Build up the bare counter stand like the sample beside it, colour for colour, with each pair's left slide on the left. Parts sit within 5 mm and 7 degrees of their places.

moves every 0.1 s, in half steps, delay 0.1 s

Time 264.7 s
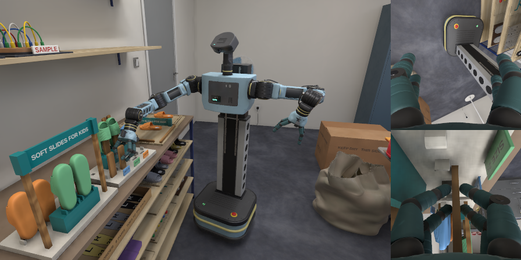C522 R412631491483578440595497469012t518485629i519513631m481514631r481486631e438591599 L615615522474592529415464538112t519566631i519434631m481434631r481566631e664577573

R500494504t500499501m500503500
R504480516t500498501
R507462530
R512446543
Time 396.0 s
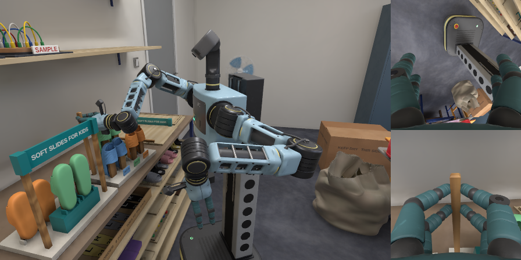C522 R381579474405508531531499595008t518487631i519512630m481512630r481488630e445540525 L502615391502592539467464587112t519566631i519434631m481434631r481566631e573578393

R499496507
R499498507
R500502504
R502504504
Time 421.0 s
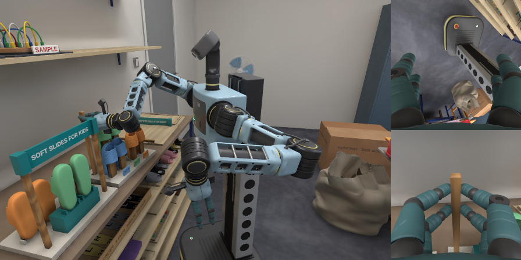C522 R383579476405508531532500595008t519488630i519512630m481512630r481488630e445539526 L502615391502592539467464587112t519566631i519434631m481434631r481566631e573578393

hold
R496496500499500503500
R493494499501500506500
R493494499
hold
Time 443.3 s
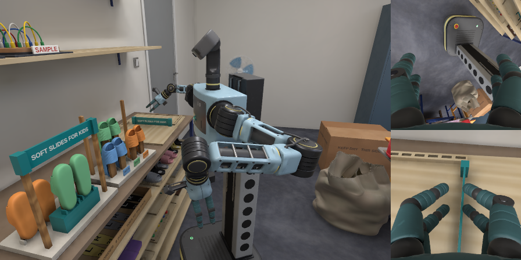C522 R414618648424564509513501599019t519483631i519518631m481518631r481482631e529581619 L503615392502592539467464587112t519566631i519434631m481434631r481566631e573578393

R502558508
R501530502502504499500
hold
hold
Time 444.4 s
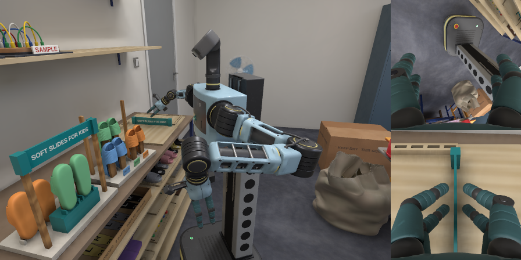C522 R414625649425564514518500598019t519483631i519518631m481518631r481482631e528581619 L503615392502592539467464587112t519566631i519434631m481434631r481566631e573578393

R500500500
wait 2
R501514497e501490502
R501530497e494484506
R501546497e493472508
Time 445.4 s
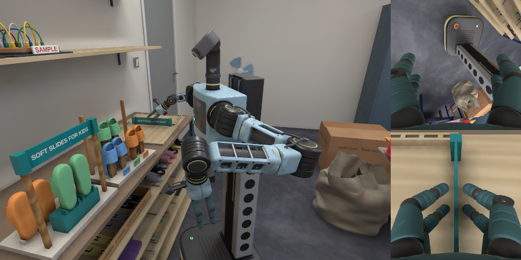C522 R415634649425564514518500598019t519483631i519518631m481518631r481482631e526577621 L502615392502592539467464587112t519566631i519434631m481434631r481566631e573578393

R500528500e491494505
R500518500e493494504
Re495492503
hold
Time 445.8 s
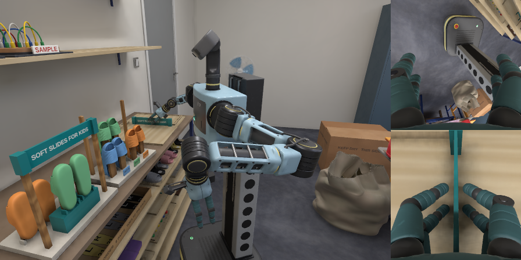C522 R415639649425564514518500598019t519483631i519518631m481518631r481482631e524576622 L502615392502592539467464587112t519566631i519434631m481434631r481566631e573578393

Rt500506500i500496500m500495500r500505500
hold
R500500500t500506500i500496500r500505500
Rt499506500i500496500m500495500r500505500
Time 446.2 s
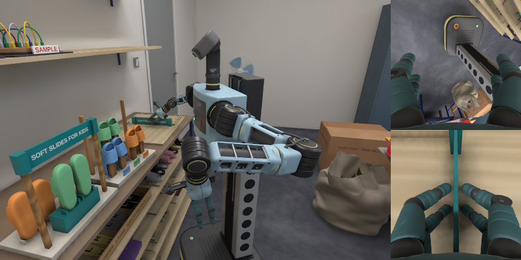C522 R415639649425564514518500598010t519488631i519514631m481514631r481486631e524576622 L502615392502592539467464587112t519566631i519434631m481434631r481566631e573578393

Rt499506500i500496500m500495500r500505500
Rt500506500i500496500m500495500r500505500
Rt500501499i500496500m500498500r500505500
Ri500501500m500501500r500505500
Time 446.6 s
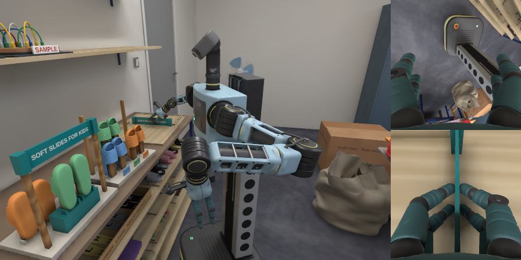C522 R415639649425564514518500598003t519492632i519512631m481511632r481491631e524576622 L503615392502592539467464587112t519566631i519434631m481434631r481566631e573578393

Rt500508496i500492496m500491496r500508496
Rt500519491i500476487m500474486r500523486
Rt500527483i500463474m500461472r500535473
Rt500528481i500460469m500459468r500537469
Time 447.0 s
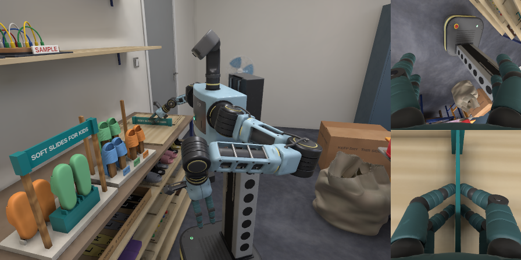C522 R415639649425564514518500598000t519495630i519511631m481510631r481493631e524576622 L502615392502592539467464587112t519566631i519434631m481434631r481566631e573578393

R500496500t500527482
R500480500
R500462500
R502440499
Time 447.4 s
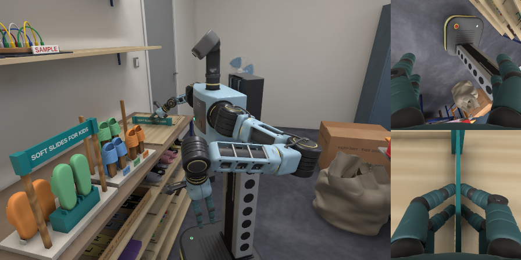C522 R414637649425565514518500598000t519495630i519511630m481509631r481494630e525575622 L502615392502592539467464587112t519566631i519434631m481434631r481566631e573578393

R501422497e518484492
R501400497500498500500e520482491
R500382496500494500500e518482492
R500368488501490497500e512478493 Le500498500
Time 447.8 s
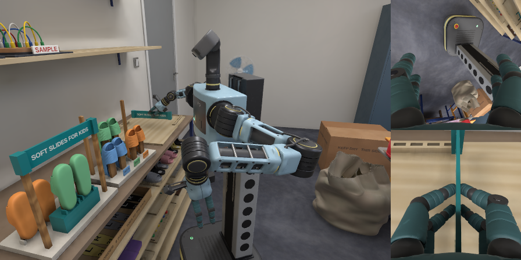C522 R415622649425565513517500599000t519495630i519511630m481509631r481494630e528572620 L502615392502592539467464587112t519566631i519434631m481434631r481566631e573578393

R499362478502484495500e507478496 Le500498500
R500362466501478493500e498480501 Le500500500
R500364454502474492500e489480504
R500368441502468492500
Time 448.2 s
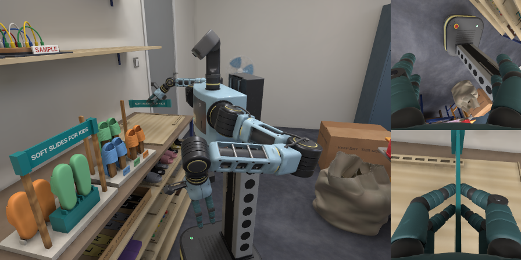C522 R415602645426567507508499600000t519495630i519511630m481509631r481494630e529569620 L502615392502592539467464587112t519566631i519434631m481434631r481566631e573578393

R500372429501466490500
R498380417500462491500t500526483i500460469
R498388410500458491500
R497398399501456493500
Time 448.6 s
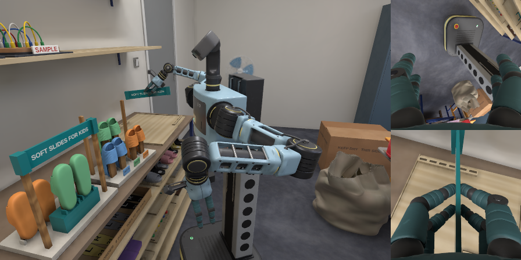C522 R415579631431572492486498599000t519495630i519510630m481509631r481494630e524564622 L502615392502592539467464587112t519566631i519434631m481434631r481566631e573579393

R498406392499454494500
R498416385499452494500
R497422378497452495500
R495430375496452497500e426496520
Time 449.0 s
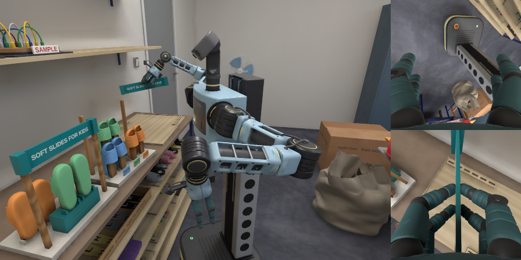C522 R415564612438574475461499592000t519495630i519510630m481509631r481494630e515561625 L502615392502592539467464587112t519566631i519434631m481434631r481566631e573579393

R495438370496452497500e417500518
R496444368496450500500
R495452366494450501500
R493458362492452502500
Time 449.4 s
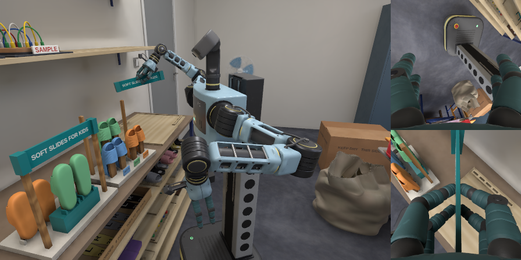C522 R414554590448574458437500578000t519495630i519510630m481509631r481494630e501561627 L502615392502592539467464587112t519566631i519434631m481434631r481566631e573578393

R494464360492454502500
R494470360491456505500
R493474358491456505500t500525484m500460468
R492480356489458506500
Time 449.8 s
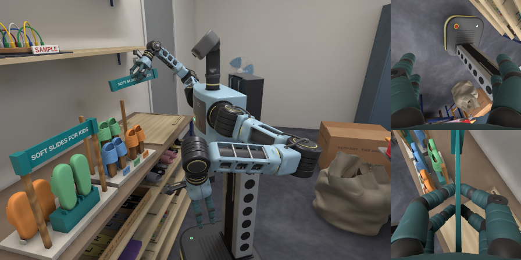C522 R414550570458572445421501562000t519495630i519510630m481509631r481494630e488562627 L502615392502592539467464587112t519566631i519434631m481434631r481566631e573578393

R489484355489460506500
R489492355490464508500e375528448
R489496355490468508500
R490502357490472508500
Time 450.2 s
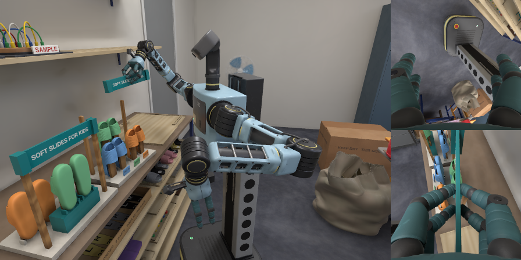C522 R412548543471568433409501541000t519495630i519510630m481509631r481494630e460568618 L502615392502592539467464587112t519566631i519434631m481434631r481566631e573578393

R488510358491478505500
R484520358493486504500
R478532364
R469552378
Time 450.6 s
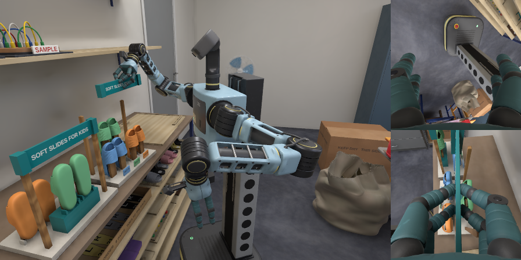C522 R410550522477565428405500531000t519495630i519510630m481509631r481494630e448570609 L502615392502592539467464587112t519566631i519434631m481434631r481566631e573578393

R460566399
R450566438
R446552477
R458532503
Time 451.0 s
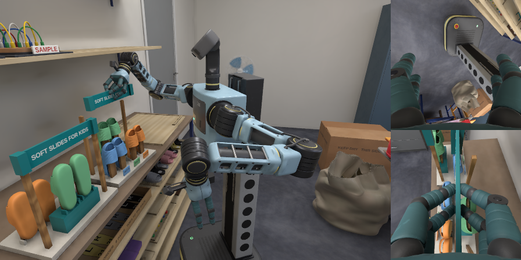C522 R402560506477565427405500531000t519495630i519510630m481509631r481494630e440574599 L502615391502592539467464587112t519566631i519434631m481434631r481566631e573578393

R477516508
hold
hold
hold
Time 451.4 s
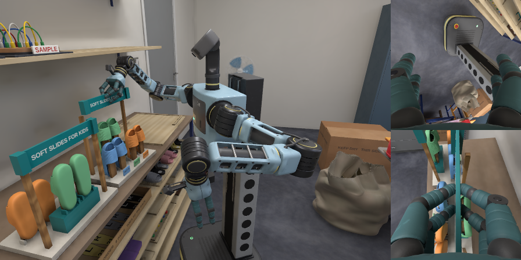C522 R399562507477564427405500531000t519495630i519510630m481509631r481494630e440575599 L502615392502592539467464587112t519566631i519434631m481434631r481566631e573578393

Rt500525485i500460468m500460467
hold
hold
R503498505
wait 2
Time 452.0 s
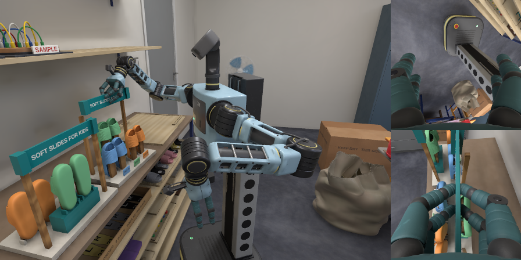C522 R399562507476564427405500531000t519495630i519510630m481509631r481494630e440575599 L502615392502592539467464587112t519566631i519434631m481434631r481566631e573578393

hold
hold
R489500506501498502500
R476502511500498504500
R465502515500498504500
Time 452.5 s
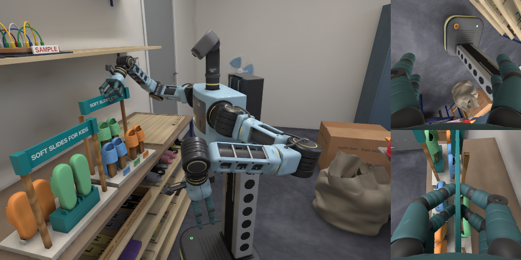C522 R397563507476564427405499530000t519495630i519510630m481509631r481494630e440575599 L502615392502592539467464587112t519566631i519434631m481434631r481566631e573578393

R465504515500498504500
R474502512
hold
hold
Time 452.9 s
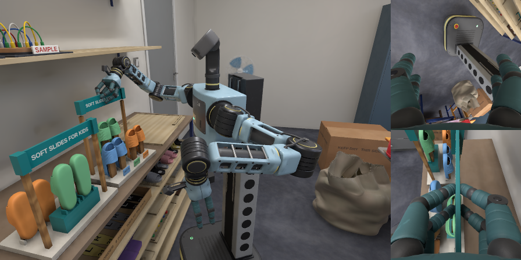C522 R392563509476564427404498529000t519495630i519510630m481509631r481494630e440576598 L502615392502592539467464587112t519566631i519434631m481434631r481566631e573578393

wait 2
R501500502
R503504501500502500500
R503508501
R503512501t499524485i500460467m500460466
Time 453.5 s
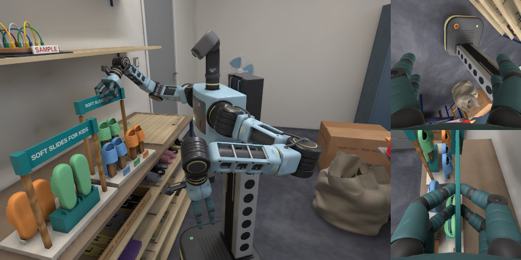C522 R392564509476564427405498530000t519495630i519510630m481509631r481494630e440576598 L502615392502592539467464587112t519566631i519434631m481434631r481566631e573578393

R504512503
R504512503
R504512503
R501514502
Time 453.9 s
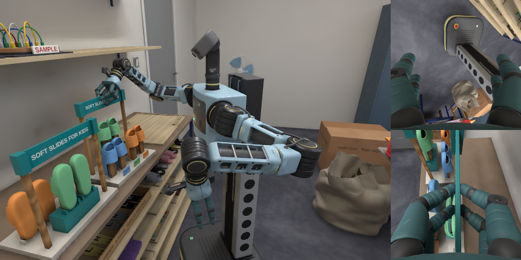C522 R392566509475564427405498530000t518495630i519510630m481509631r481494630e440577599 L502615392502592539467464587112t519566631i519434631m481434631r481566631e573578393

R501516502
R501516502498500501500
R501516502
R501514502
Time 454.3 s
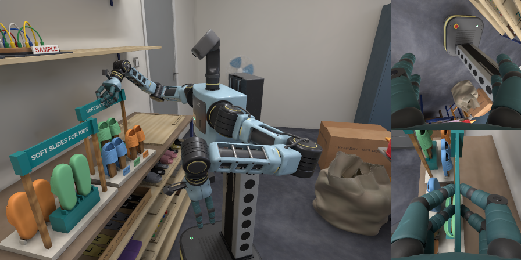C522 R392568509475565428405497530000t518494631i519510630m481508630r481494630e441577600 L502615391502592539467464587112t519566631i519434631m481434631r481566631e573578393

R501498502500500500500
R499498503497500499500
R498498501
hold
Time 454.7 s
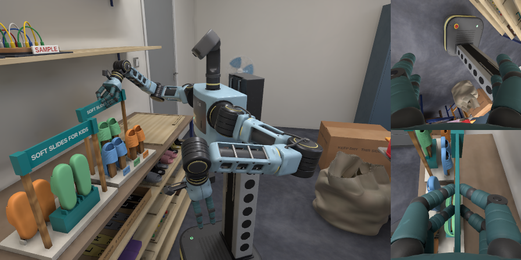C522 R392568509476566429405497530000t518494631i519510630m481508630r481494630e441577599 L502615391502592539467464587112t519566631i519434631m481434631r481566631e573578393

hold
hold
hold
hold
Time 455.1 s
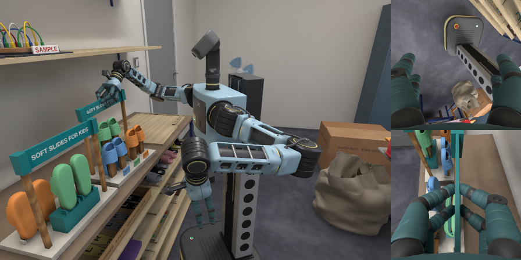C522 R392568509476565428405497530000t518494631i519510630m481508630r481494630e441577599 L502615391502592539467464587112t519566631i519434631m481434631r481566631e573578393

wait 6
Rt500525485m500461468r500536472
hold
hold
hold
hold
hold
R501502502495500503500
R501506502492500502500
R501510502490500503500
R501512502489500501500
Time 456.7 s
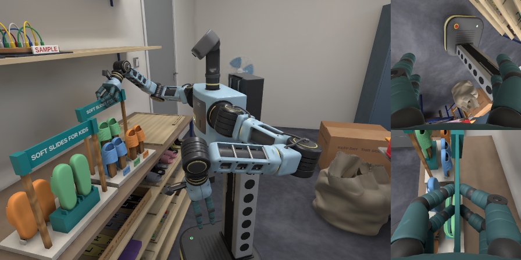C522 R392568509475564428405497530000t518494631i519510630m481508630r481494630e441577600 L502615391502592539467464587112t519566631i519434631m481434631r481566631e573578393

R500516500489500501500
R498518501489498501500
R499500503502500499500
Rt500529480i500462471m500462471r500537471
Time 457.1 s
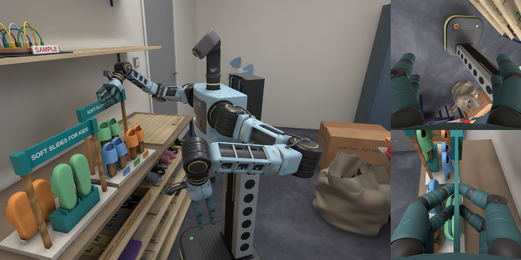C522 R393569509475562426405497530000t518494631i519509630m481509630r481494629e442578601 L503615391502592539467464587112t519566631i519434631m481434631r481566631e573577393

hold
hold
hold
hold
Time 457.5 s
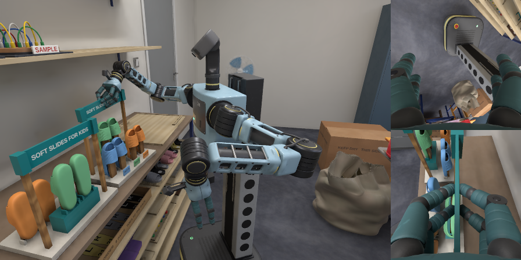C522 R392568509475564428405497530000t518494631i519509630m481509630r481494630e441578600 L502615391502592539467464587112t519566631i519434631m481434631r481566631e573578393

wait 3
R501504502494500501500
R500508500492500502500
R500514500489498501500
R500518500488498502500i500461470
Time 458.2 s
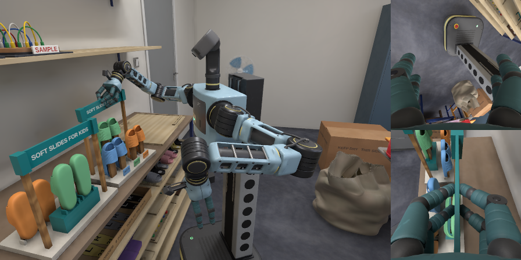C522 R392569509475563426405497530000t519494631i519510630m481509630r481494629e442578601 L502615391502592539467464587112t519566631i519434631m481434631r481566631e573578393

R498522501488498502500
R496526500488500502500
R496500502497500499500
hold
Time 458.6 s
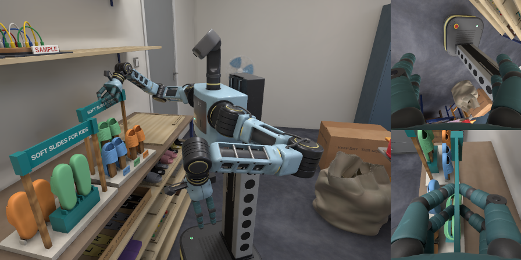C522 R393569509475560424405497530000t519494631i519509631m481509630r481494629e443579602 L503615391502592539467464587112t519566631i519434631m481434631r481566631e573577393

hold
hold
hold
hold
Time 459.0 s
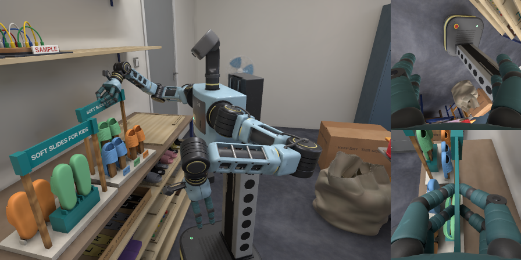C522 R392569509475562425405498530000t519494631i519509631m481509630r481494629e442579601 L502615391502592539467464587112t519566631i519434631m481434631r481566631e573578393

hold
hold
R500496500491500500500
R500492500490500499500
R497486499490500499500
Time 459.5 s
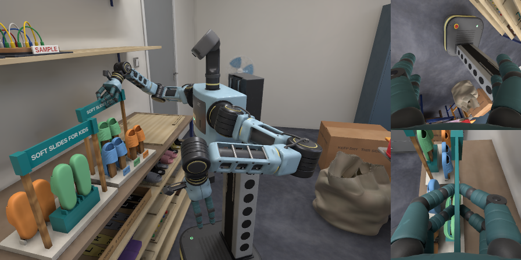C522 R392568509475561425405498530000t518494631i519509631m481509630r481494629e442579601 L502615391502592539467464587112t519566631i519434631m481434631r481566631e573578393

R497486499490500499500
R499490498
R502494499494500501500
hold
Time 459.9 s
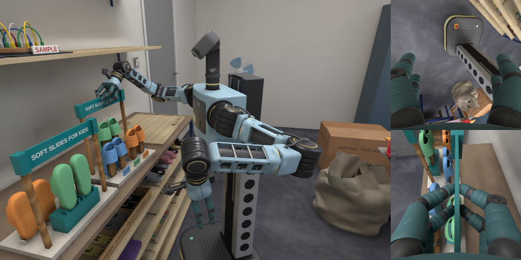C522 R391566509476559423405500530000t518494631i519509631m481509630r481494629e442579601 L502615392502592539467464587112t519566631i519434631m481434631r481566631e573578393

hold
R501500502
hold
R501498502
R501496502500500500500
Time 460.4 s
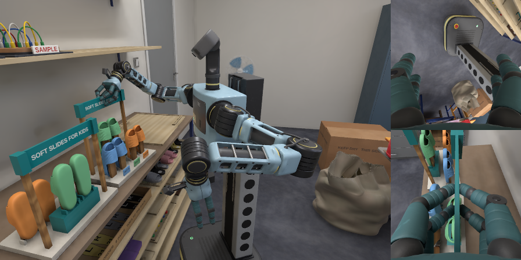C522 R391566509476558422405500530000t518494631i519509631m481509630r481494629e442579601 L502615392502592539467464587112t519566631i519434631m481434631r481566631e573578393

R501494502503498501500
hold
hold
hold
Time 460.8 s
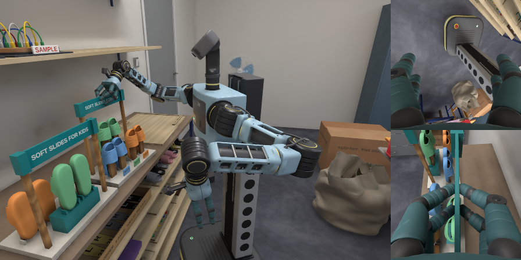C522 R391566509477559423404500529000t518494631i519509631m481509630r481494630e441578600 L502615392502592539467464587112t519566631i519434631m481434631r481566631e573578393

hold
R504498503502502499500
R504498503506502499500
R504496503506502499500
hold
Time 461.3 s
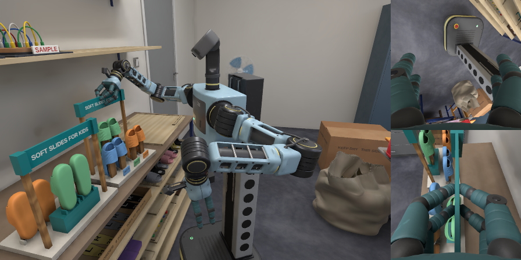C522 R391565509476561424405500530000t518494631i519509631m481509630r481494630e441578600 L502615392502592539467464587112t519566631i519434631m481434631r481566631e573578393

R504498503502500499500
hold
hold
hold
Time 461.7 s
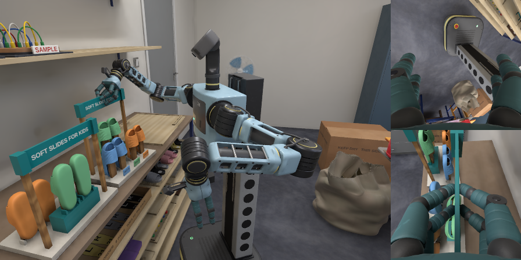C522 R392565509476562425405500530000t518494631i519509631m481509630r481494630e441577599 L502615392502592539467464587112t519566631i519434631m481434631r481566631e573578393

hold
Rt500528481i500462470m500461470r500537470
R501500502
R501502502
R501504502498500501500
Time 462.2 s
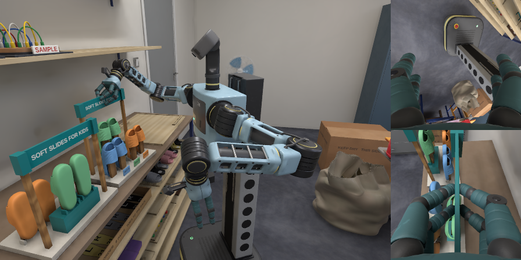C522 R392565509476562425405500530000t518494631i519509631m481509630r481494630e441577599 L502615392502592539467464587112t519566631i519434631m481434631r481566631e573578393

R504504503
R504504503
R504504503498500501500
hold
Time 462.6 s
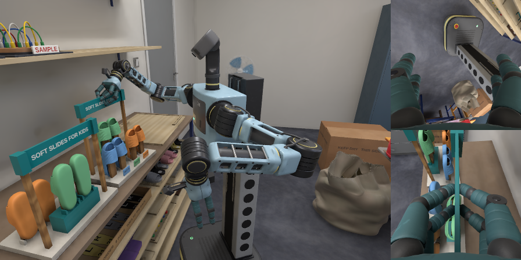C522 R392566509476561425405500530000t518494631i519509631m481509630r481494630e441578600 L502615392502592539467464587112t519566631i519434631m481434631r481566631e573578393

R502502504498500501500
R502504504
R501504502498500501500
R503504501
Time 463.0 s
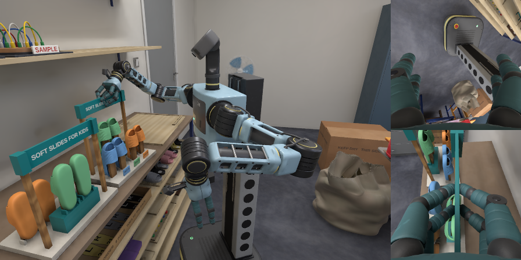C522 R392567509476560424405499530000t518494631i519509631m481509630r481494630e442578601 L502615392502592539467464587112t519566631i519434631m481434631r481566631e573578393

R503504501
R503506501
R504506503
R504508503
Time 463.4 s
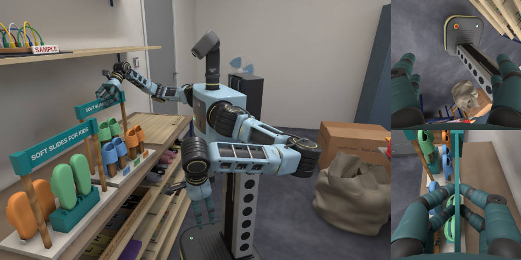C522 R392568509476560424405499530000t518494631i519509631m481509630r481494630e442579601 L502615392502592539467464587112t519566631i519434631m481434631r481566631e573578393

R502508504
R501510502
R501510502
R503512501
